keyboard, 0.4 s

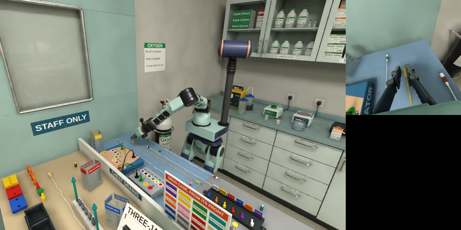R -286 716 1345, -56 64 53, 69 0 73, 18. Base. Camera 1621, 1 36 93, 100 -3 0

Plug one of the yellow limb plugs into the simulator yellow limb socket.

> d1 f28
